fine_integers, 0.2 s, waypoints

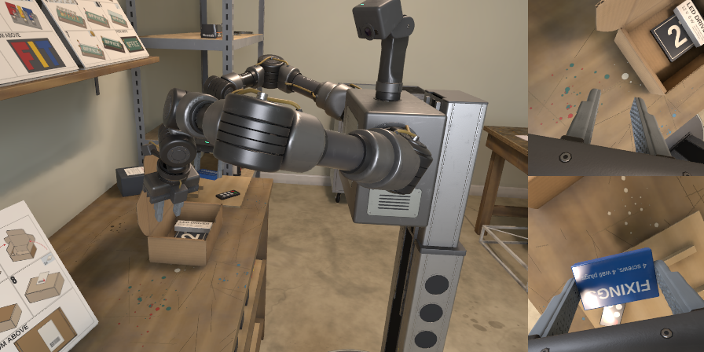R 567 -267 947, 6 16 -98, 95 -33 1, 79. L 564 218 1020, 24 -34 -91, -75 -66 5, 34. Base. Camera 292 1072 1437, 6 -94 -35, -100 -7 3
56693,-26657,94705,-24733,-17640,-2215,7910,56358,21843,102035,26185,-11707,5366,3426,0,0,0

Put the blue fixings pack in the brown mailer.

55796,-20988,94660,-23763,-18734,-2148,7043,56360,21848,102031,26182,-11705,5371,3426,3,1,-3
